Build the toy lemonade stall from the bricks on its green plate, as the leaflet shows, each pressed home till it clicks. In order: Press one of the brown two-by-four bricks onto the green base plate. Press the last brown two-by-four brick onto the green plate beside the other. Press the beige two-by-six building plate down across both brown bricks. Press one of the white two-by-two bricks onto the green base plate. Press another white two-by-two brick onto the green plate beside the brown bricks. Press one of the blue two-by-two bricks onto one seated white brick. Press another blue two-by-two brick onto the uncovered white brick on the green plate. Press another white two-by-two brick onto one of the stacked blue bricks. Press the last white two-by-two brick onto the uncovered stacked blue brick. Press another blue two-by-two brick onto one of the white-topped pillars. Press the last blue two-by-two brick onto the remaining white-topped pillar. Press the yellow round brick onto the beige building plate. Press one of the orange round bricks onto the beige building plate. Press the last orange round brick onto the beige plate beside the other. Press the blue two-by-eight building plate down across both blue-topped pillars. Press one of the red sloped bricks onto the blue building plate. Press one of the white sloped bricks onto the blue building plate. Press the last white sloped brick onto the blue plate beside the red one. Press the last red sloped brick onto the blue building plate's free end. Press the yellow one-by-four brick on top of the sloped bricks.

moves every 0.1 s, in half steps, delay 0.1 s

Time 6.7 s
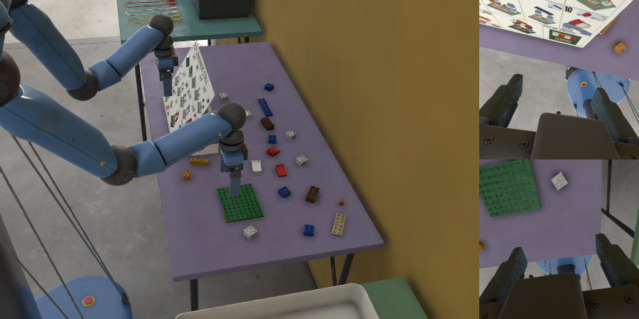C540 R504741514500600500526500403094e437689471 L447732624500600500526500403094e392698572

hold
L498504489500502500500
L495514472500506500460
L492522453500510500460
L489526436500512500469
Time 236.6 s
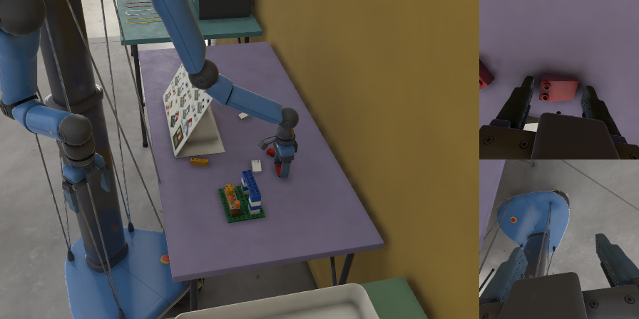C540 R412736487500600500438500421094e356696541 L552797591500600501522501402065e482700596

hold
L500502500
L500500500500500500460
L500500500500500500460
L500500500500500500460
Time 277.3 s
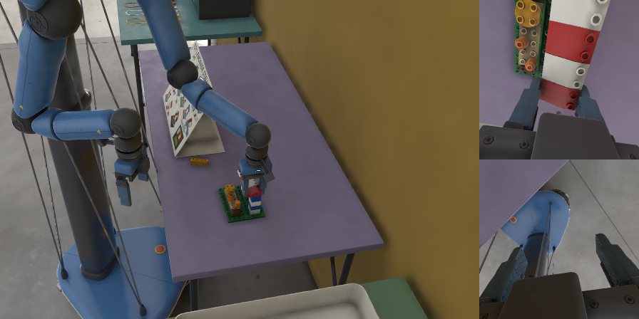C540 R440736496500600500470500404094e369696526 L524776539499600500597501524047e466698590

L500506500500500500511
hold
hold
hold
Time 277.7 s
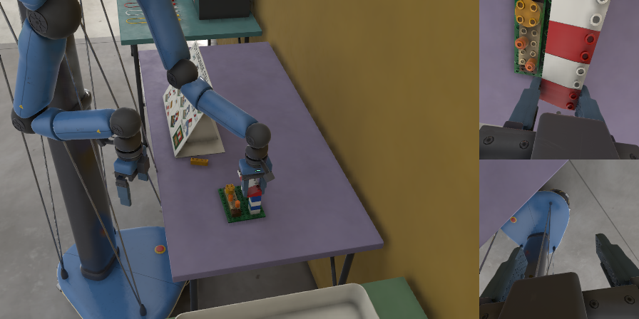C540 R440736496500600500470500404094e368696526 L524776539499600500597501524047e466697590

hold
L500502500
hold
hold
L498478500
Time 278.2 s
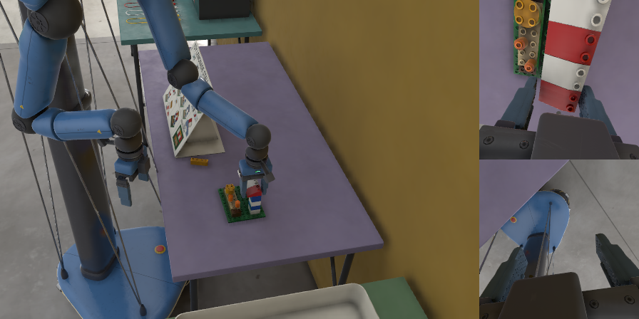C540 R440736496500600500470500404094e368696526 L524777539499600500597501524058e466697590

L498458502500500500495
L494458508500506500500
L487466515500516500500
L474480529500528502500
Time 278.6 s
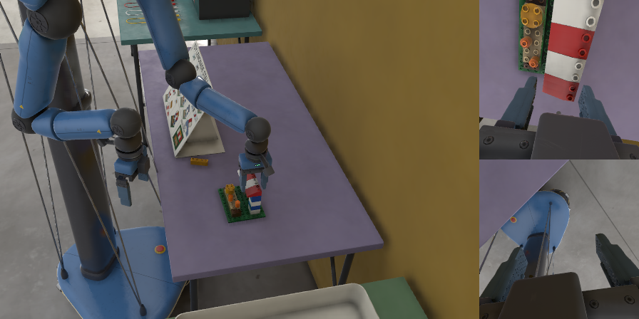C540 R440736496500600500470500404094e368696526 L523769540500600500598501521055e462699593

L464492542502540502500
L455498556502552500500
L449500563500560500500
L445502565500564500500
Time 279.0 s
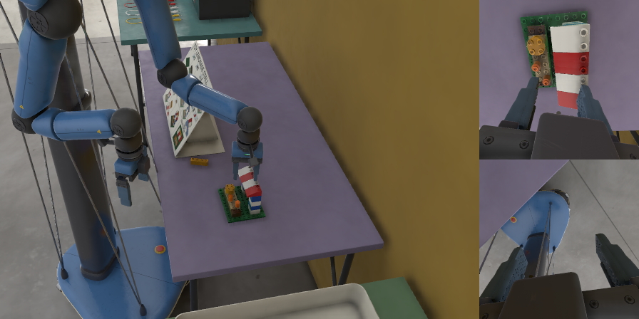C540 R440736496500600500470500404094e369696526 L515767551499600500599501486053e451704603

L445500565500564500500
L447500565500564500500
L447504565502564500500
L447516563502562500500
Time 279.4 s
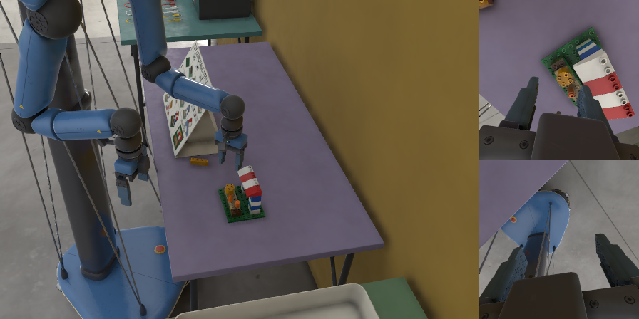C540 R440736496500600500470500404094e369696526 L502767566500600500580500441053e436705614

L447528563500562502500
L449542563500562502500
L447552561502562500500
L447554561502560498500
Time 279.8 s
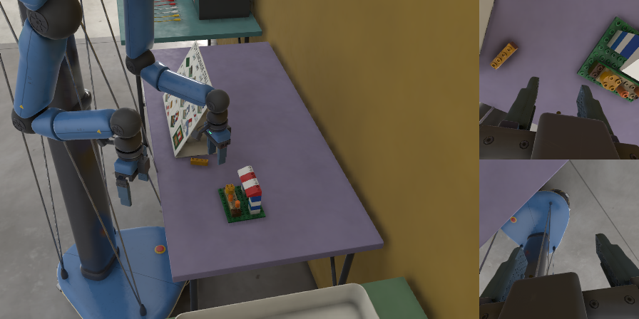C540 R440736496500600500470500404094e368696526 L490774580500600501543501410053e422704623

L451552560500558500500
L457544552500550500500
L466536542500542500500
L474526531500532500500
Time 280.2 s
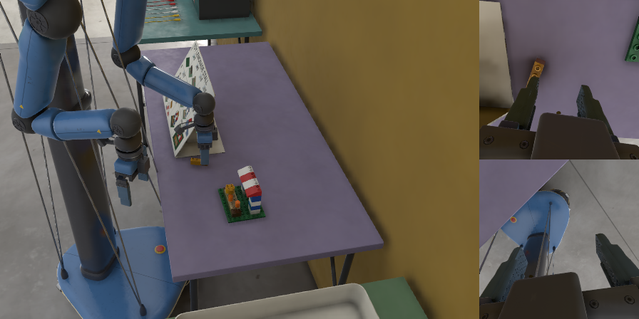C540 R440736496500600500470500404094e368696526 L480785592500600501503501400053e412701626

L483518521500522500500
L491510512
hold
hold
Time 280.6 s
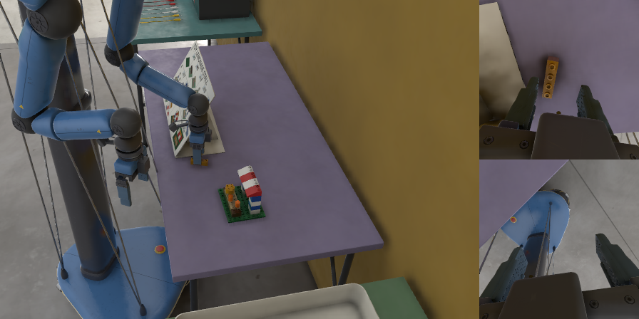C540 R440736496500600500470500404094e368696526 L477789596500600500490500401053e409700626

L500510504
L500524506
L500528504
L500528502
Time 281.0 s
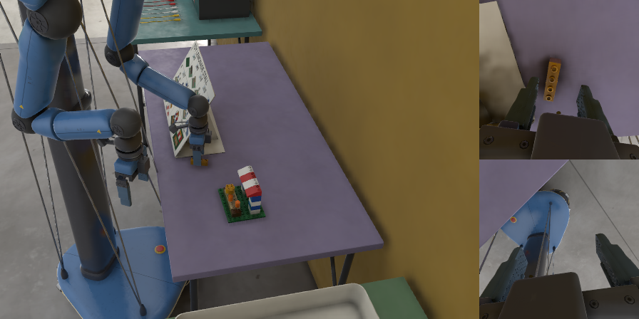C540 R440736496500600500470500404094e368696526 L477792597500600501490501401053e410701625

L500522500
L500516500
hold
hold
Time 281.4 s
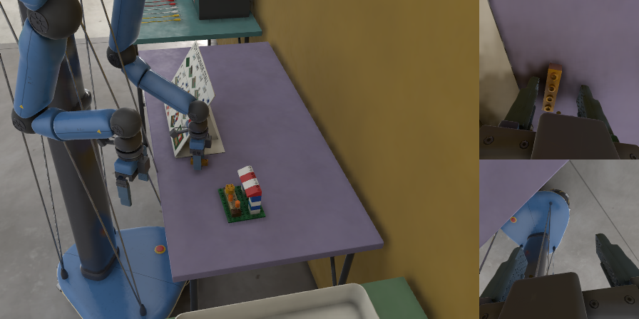C540 R440736496500600500470500404094e368696526 L477797597500600501490501401053e412701625

L500500500500500500460
L498500500500502500460
L500500500500500500460
hold
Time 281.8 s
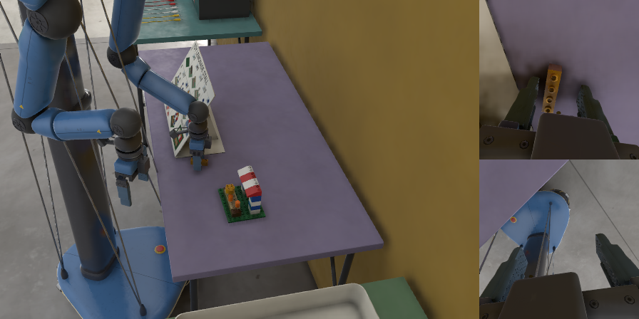C540 R440736496500600500470500404094e368696526 L477797597500600501490501401032e412701625

L500500500500500500461
hold
hold
hold
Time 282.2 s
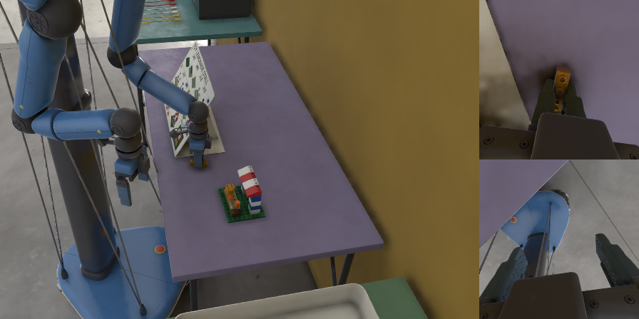C540 R440736496500600500470500404094e368696526 L477797597500600501490501401015e412701625

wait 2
L500478500
L502454498500502500500
L511446491500508500500
L523446479502516500500
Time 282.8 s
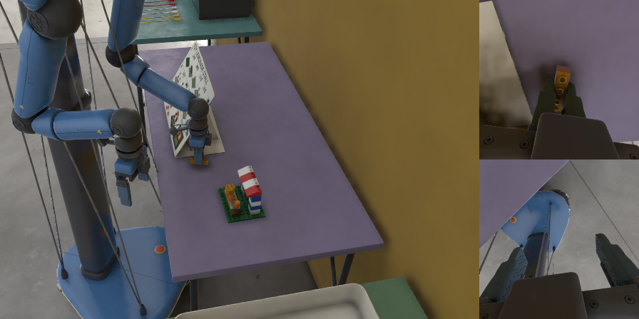C540 R440736496500600500470500404094e368696526 L477790597500600500488501401015e410700626

L542446462500530500500
L557446449500540500500
L563446441500544500500
L565448439500546500500
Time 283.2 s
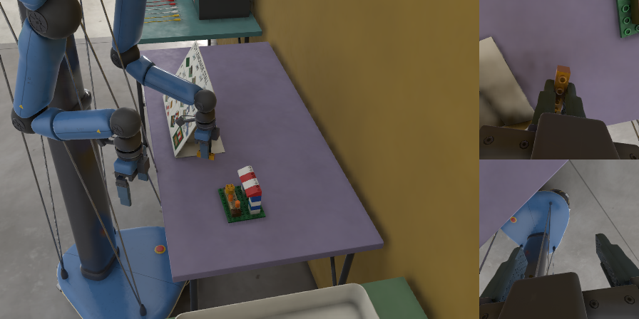C540 R440736496500600500470500404094e368696526 L489776586501600501460501408015e420703624

L565448439500546500500
L563448439500546500500
L565462437500548500500
L569480435500550500500
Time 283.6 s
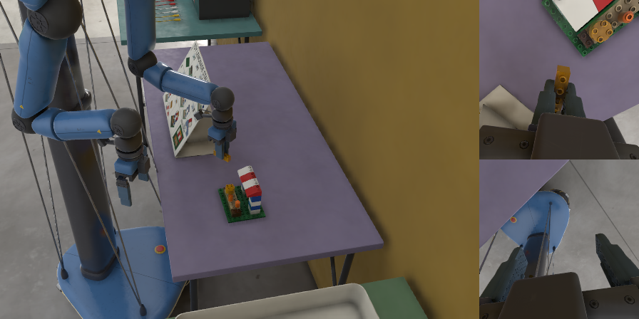C540 R440736496500600500470500404094e368696526 L502767574501600501433501426015e436705615

L572492434500552500500
L572498434500550500500
L563500441500544500500
L551498451498538500500
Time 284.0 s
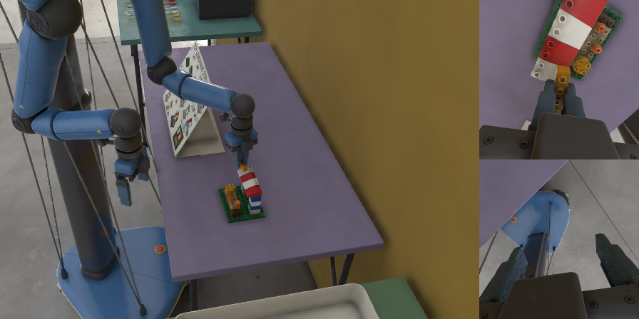C540 R440736496500600500470500404094e368696526 L519765557501600501408501460015e453703603

L536498466498528500500
L525498477500518500500
L513500489500508498500
hold
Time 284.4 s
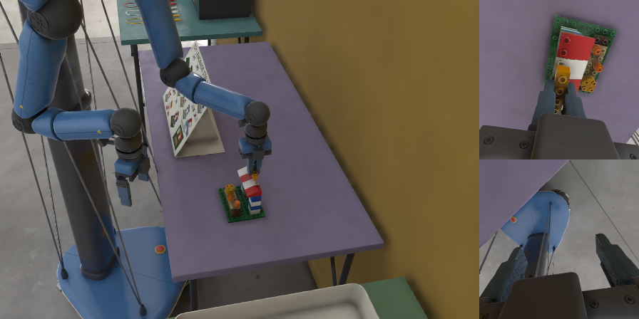C540 R440736496500600500470500404094e368696526 L525765552501600500403501475015e460701598

hold
L500498500500500500500
L500500500
L500504502
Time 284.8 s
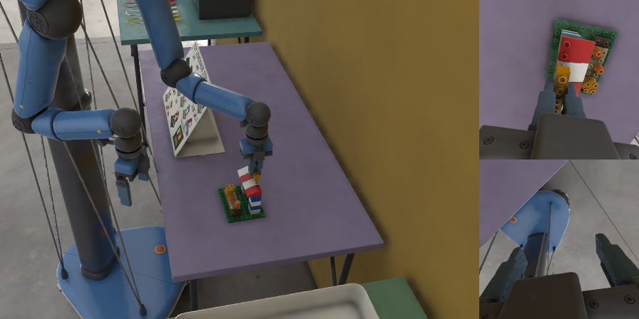C540 R440736496500600500470500404094e368696526 L525765552501600500403501475015e459701598

L498506502
L498510502
L500512502
L500510500
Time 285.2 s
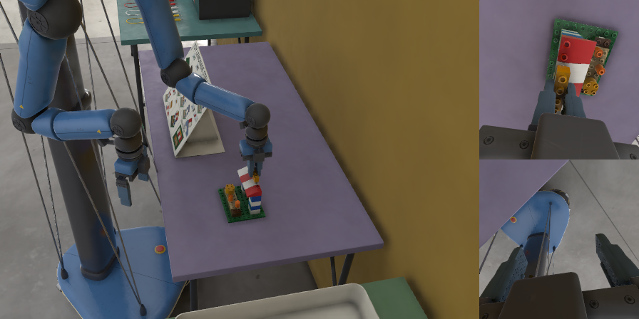C540 R440736496500600500470500404094e368696526 L525767552501600500403501475015e459701598

L500506498
L502504498
L502506500
L500508500
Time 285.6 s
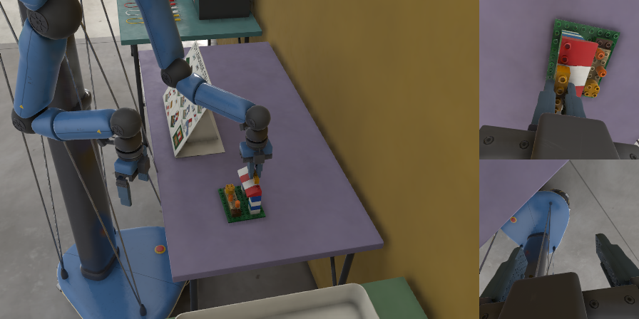C540 R440736496500600500470500404094e368696526 L525769552501600500403501475015e460701598

L498508500
L500514500
L500518500
L500518500
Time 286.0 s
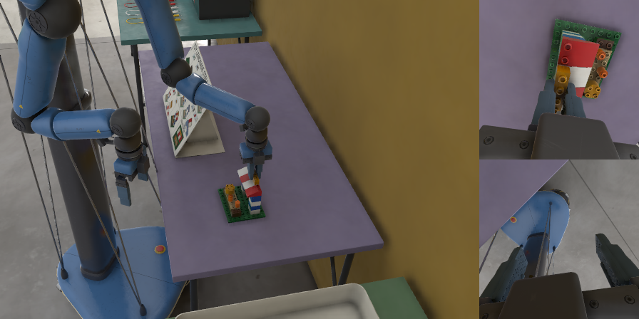C540 R440736496500600500470500404094e368696526 L525769552501600500403501475015e460701598

L498520500
hold
L498518502
L498512502
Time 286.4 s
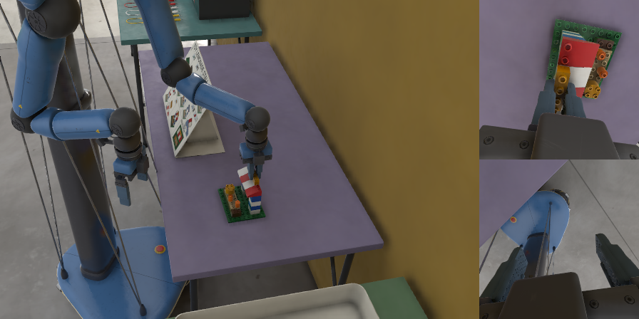C540 R439736496500600500470500404094e368696526 L525769552502600500403502475015e460701597

L498506502
hold
hold
hold
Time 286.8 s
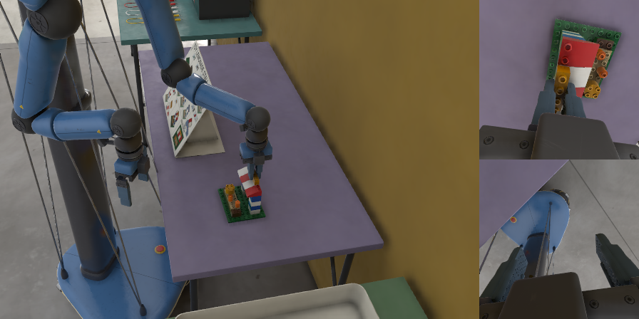C540 R440736496500600500470500405094e368696526 L525769552502600500403502475015e460701598

L500506500500500502512
hold
hold
hold
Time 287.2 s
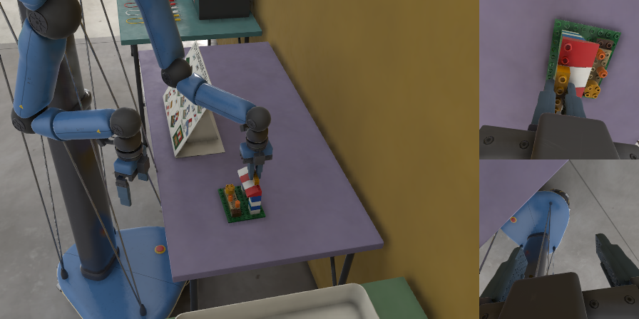C540 R440736496500600500470500404094e368696526 L525770552501600500403501475020e460701598

hold
hold
L498498500
hold
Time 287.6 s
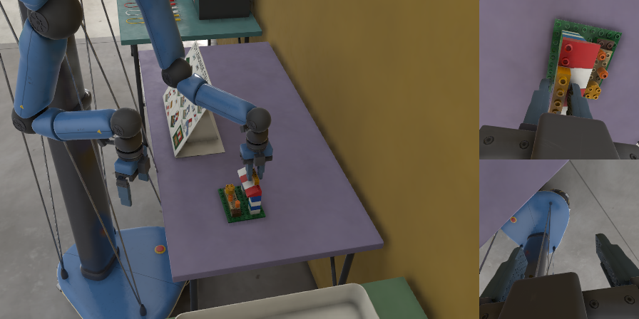C540 R440736496500600500470500404094e368696526 L525770552501600500403501475027e460701598

hold
hold
L497484510
L495468526500500500540
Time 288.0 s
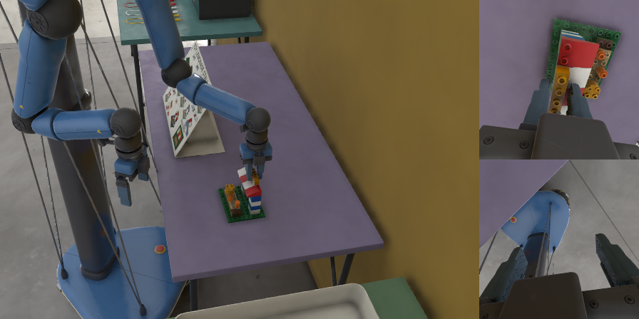C540 R440736496500600500470500404094e368696526 L525769553501600500403501475027e459701598

L488464547500500498540
L480466569500500500540
L478468583500500500540
L477474589500500500540
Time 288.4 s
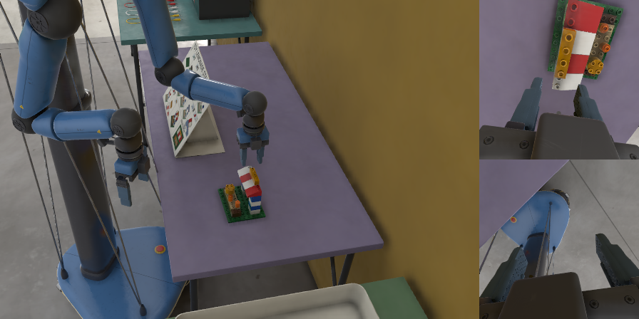C540 R440736496500600500470500404094e369696526 L521761567501600500403501475059e451704606

L477482591500500500535
L478488587
L480492575
L483498563
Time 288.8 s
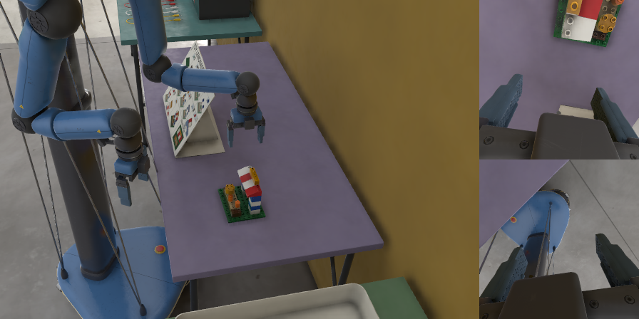C540 R440736496500600500470500404094e369696526 L516758585501600499403501475094e440705613

L488500547
L492500532
L497502516
hold
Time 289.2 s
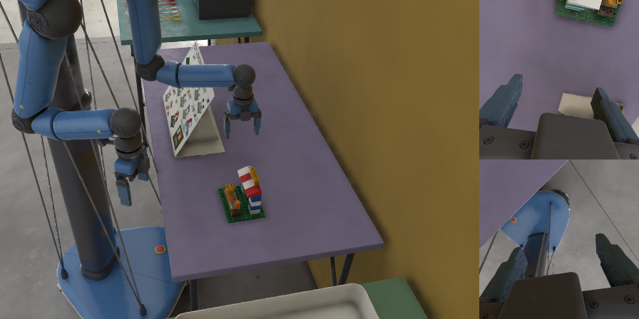C540 R440736496500600500470500404094e368696526 L514758593501600499403501475094e437705614

L500500500
hold
hold
hold
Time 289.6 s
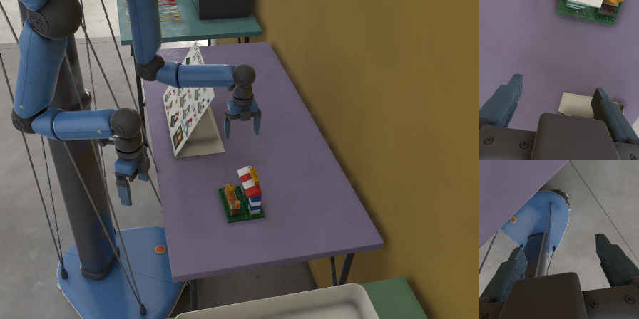C540 R440736496500600500470500404094e368696526 L514758593501600500403501475094e437705614

hold
hold
hold
hold
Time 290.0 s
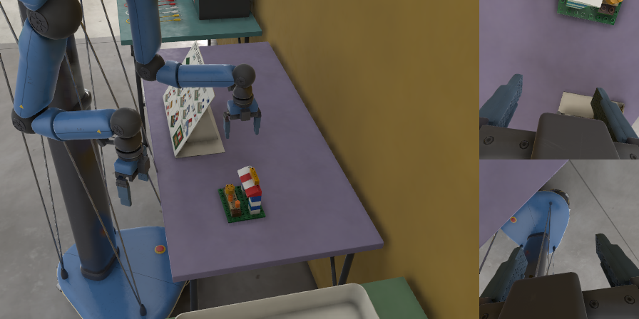C540 R440736496500600500470500404094e368696526 L514758593501600500403501475094e437705614

done
